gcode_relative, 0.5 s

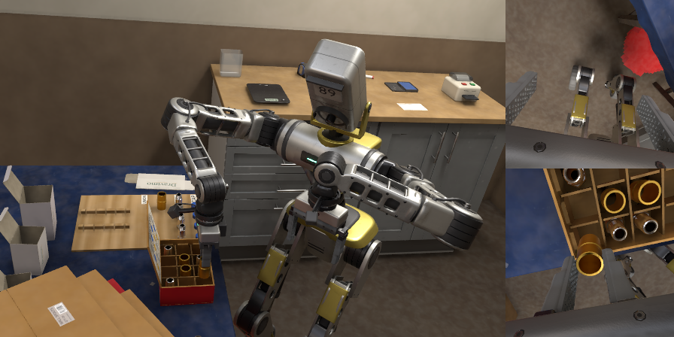R 458 -101 133, 0 0 -100, -68 -73 0, 28. L 376 147 263, 0 0 -100, 0 -100 0, 110. Base. Camera 1248 521 995, -72 -47 -50, -59 80 11

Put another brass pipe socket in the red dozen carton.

T1 G91 G1 X-0.1 Y-0.2 Z-39.2 A0.0 B0.0 C0.0 S0.2
